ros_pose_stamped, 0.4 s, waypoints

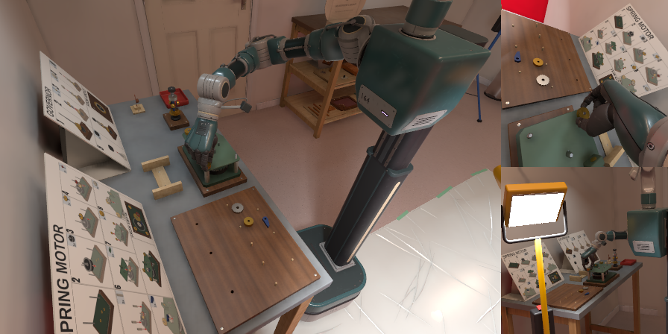R 525 -119 93, 0 0 -100, 61 80 0, 10, tips 14 28 124, 17 62 125, 6 45 63, -10 43 56, -22 42 51. Base. Camera 658 471 671, -30 -65 -70, -93 36 7
pose: {position: {x: 0.5250, y: -0.1188, z: 0.0935}, orientation: {x: -0.320, y: -0.948, z: 0.001, w: 0.002}}
gripper: {position: 0.0102}
thumb: {thumb_x: 0.0138, thumb_y: 0.0281, thumb_z: 0.1239}
index: {index_x: 0.0165, index_y: 0.0622, index_z: 0.1248}
middle: {middle_x: 0.0064, middle_y: 0.0445, middle_z: 0.0631}
ring: {ring_x: -0.0100, ring_y: 0.0428, ring_z: 0.0559}
little: {little_x: -0.0218, little_y: 0.0421, little_z: 0.0506}
base: {forward: 0.0000, left: 0.0000, turn_left: 0.000}

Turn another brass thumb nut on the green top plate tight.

pose: {position: {x: 0.5266, y: -0.1177, z: 0.0925}, orientation: {x: -0.313, y: -0.950, z: 0.001, w: 0.003}}
gripper: {position: 0.0000}
thumb: {thumb_x: 0.0203, thumb_y: 0.0682, thumb_z: 0.1073}
index: {index_x: 0.0239, index_y: 0.0196, index_z: 0.1012}
middle: {middle_x: 0.0063, middle_y: 0.0446, middle_z: 0.0631}
ring: {ring_x: -0.0101, ring_y: 0.0431, ring_z: 0.0558}
little: {little_x: -0.0211, little_y: 0.0413, little_z: 0.0509}
base: {forward: 0.0003, left: 0.0006, turn_left: 0.004}
